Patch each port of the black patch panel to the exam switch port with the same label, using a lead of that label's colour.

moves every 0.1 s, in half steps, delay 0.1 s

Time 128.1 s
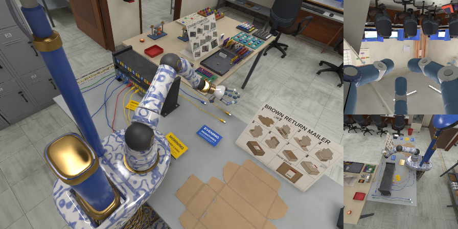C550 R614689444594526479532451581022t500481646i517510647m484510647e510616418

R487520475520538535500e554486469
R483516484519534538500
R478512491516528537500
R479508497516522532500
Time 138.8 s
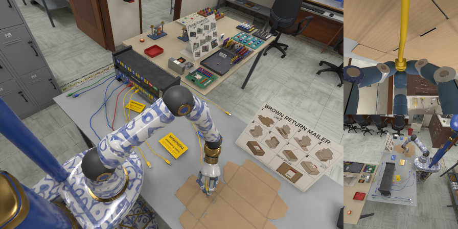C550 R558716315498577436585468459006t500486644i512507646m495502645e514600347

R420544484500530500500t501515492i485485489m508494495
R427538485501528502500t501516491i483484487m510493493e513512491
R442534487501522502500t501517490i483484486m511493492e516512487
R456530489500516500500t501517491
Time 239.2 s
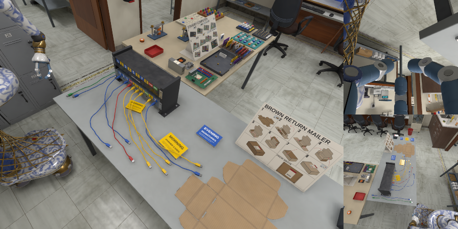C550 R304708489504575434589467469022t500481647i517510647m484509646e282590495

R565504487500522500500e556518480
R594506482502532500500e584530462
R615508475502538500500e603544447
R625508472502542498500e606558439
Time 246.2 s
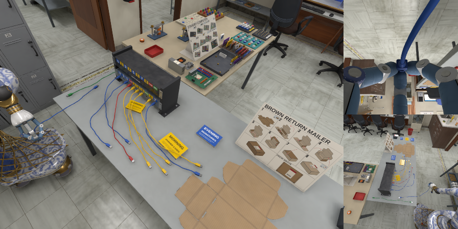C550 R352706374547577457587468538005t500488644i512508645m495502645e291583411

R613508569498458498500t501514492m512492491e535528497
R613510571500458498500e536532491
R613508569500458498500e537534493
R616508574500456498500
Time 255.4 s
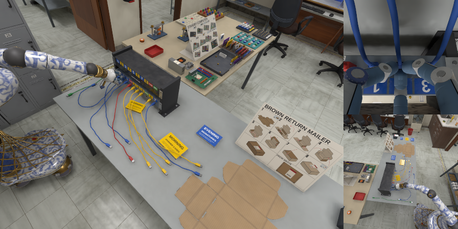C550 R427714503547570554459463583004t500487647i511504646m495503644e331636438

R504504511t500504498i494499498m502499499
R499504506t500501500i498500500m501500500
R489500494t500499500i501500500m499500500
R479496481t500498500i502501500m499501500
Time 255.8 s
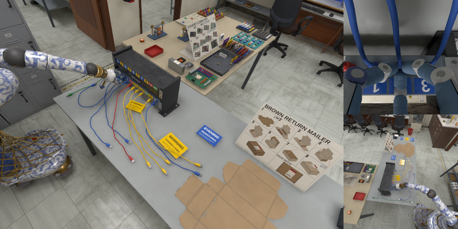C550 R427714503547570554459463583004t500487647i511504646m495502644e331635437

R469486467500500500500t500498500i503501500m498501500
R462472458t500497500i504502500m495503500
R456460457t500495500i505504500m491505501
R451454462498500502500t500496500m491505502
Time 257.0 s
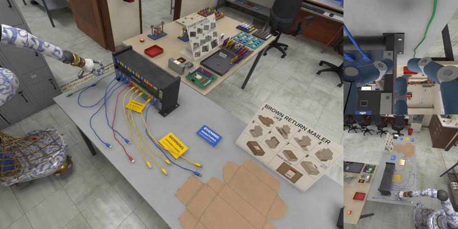C550 R392704513547572551462465585022t500481647i517509647m484509647e319603440

R455506558
R473502534
R487502516500500502500
R495500505
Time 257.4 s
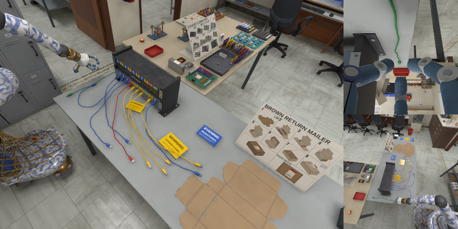C550 R381706526548573550463465586022t500481647i517509647m484510647e316599454

hold
hold
hold
B500495500
B499488499
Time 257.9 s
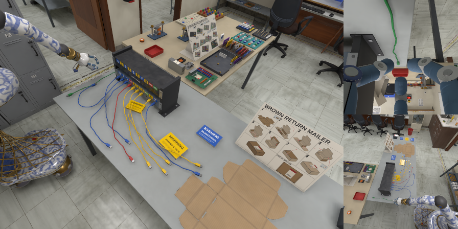C550 R380706527547573550463465586022t500481647i517509647m484510647e316599455

B498479499
B497471498
B496463498
B496458498
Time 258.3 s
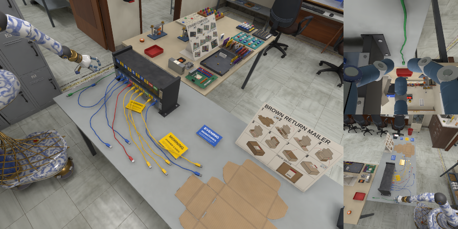C550 R386706521547573549463465586022t500481647i517509647m484510647e321599449

B496454498
B495450497
B495449497
B495451497
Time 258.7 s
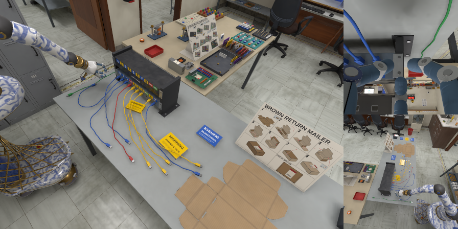C550 R401706505547573549464465587022t500481647i517509647m484510647e335599433

B495453498
B496455498
B497460498
B497468498
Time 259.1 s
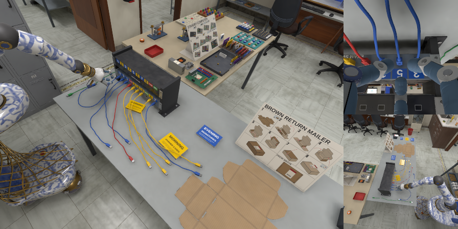C550 R416706488548573549464465587022t500481647i517509647m484510647e349599417

B497475498
B498483499
B499492500
hold
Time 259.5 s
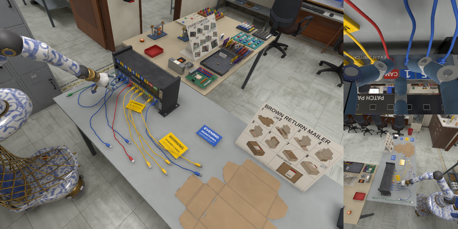C550 R424706478548573549465465587022t500481647i517509647m484510647e357599408

hold
hold
hold
hold
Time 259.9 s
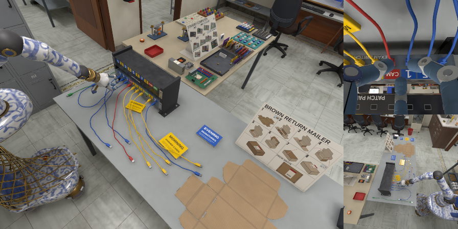C550 R424706479548573549465465587022t500481647i517509647m484510647e357599408

R492494503
R483490510
R459488521
R433490534498498502500
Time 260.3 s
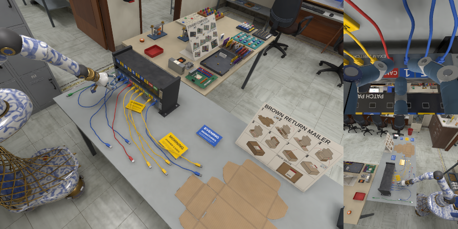C550 R422705479548573549465465587022t500481647i517509647m484510647e356597409

R414494544
R399500552498498502500
R394506555498498502500
R394510555498498504500e456484563
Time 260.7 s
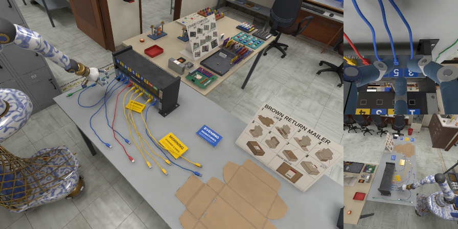C550 R404703488547574548464466587022t500481647i517509647m484510647e348591419

R401520552e462494560
R407530549498498502500e470506561
R427542539e487520553
R446550528498498502500e502530545
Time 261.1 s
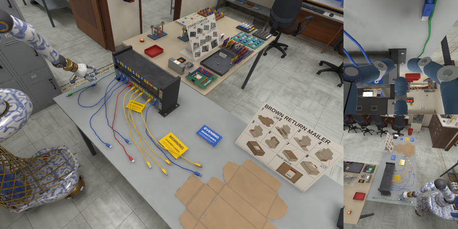C550 R383708499545575548464467587022t500481647i517509647m484510647e340589432

R470554516e516538534
R487552506498500502500e523540523
R496540501e521532513
R500524500e513520508
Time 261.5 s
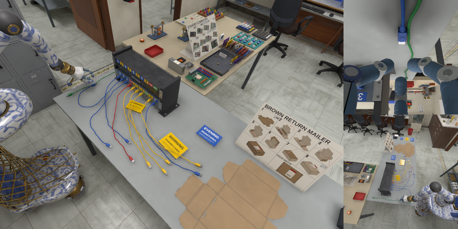C550 R375719504544576547463468587022t500481647i517509647m484510647e342597440

R500510500e506508503
Re502502500
hold
hold
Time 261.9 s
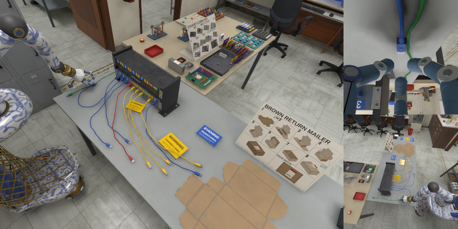C550 R375722504544577547463468587022t500481647i517509647m484510647e344600441

R515504510
R530510520
R539512527500502500500
R542512532
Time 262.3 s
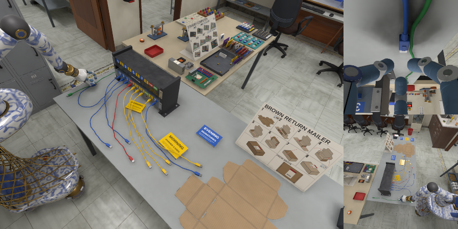C550 R379724506544577546464468587022t500481647i517509647m484510647e345601442

R542514532500502500500
R539516529500502500500
R524518517
R507520505
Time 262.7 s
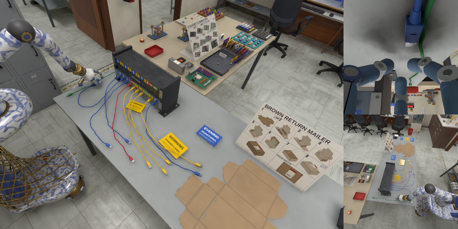C550 R388727513545577546465468588022t500481647i517509647m484510647e345607447

R498518500
R490514501
R482506500
R476502499
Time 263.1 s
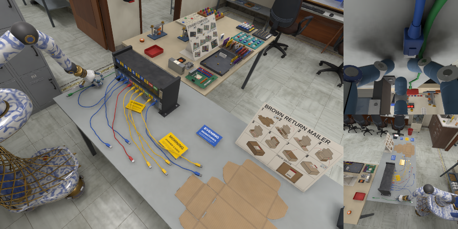C550 R387731513545577546465468588021t500482646i516509647m484510647e347610448

R476502495
R477502489
R480502483
R480502481t500498501i501500500e508496487
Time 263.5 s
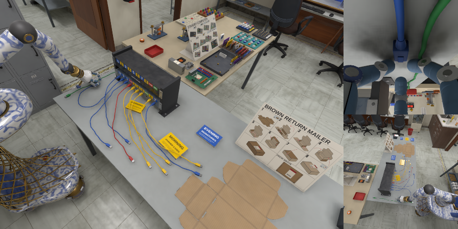C550 R382731512545577546465468588021t500482646i516510647m484510647e345609448

R480502481
R480502481t500497501
R480502481i501500500
R482502482
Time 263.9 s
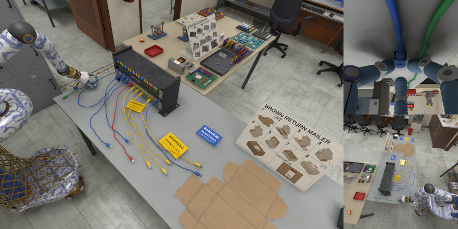C550 R378731508545576546465468588020t500482646i516510647m484510647e346608446

R488504484t500496501
R491508491
R495508495
Rt500495502i502499500
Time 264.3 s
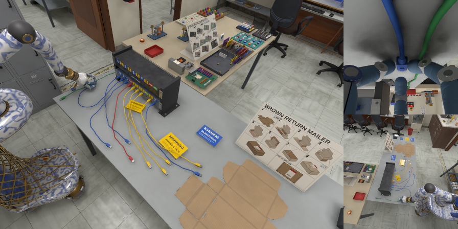C550 R376731505545576546465468588020t500483645i515510646m484510647e347608446

R496506498t500501502i497496500m504497500
hold
Rt500502501m504497500
Rt500498501i501499500m505497500
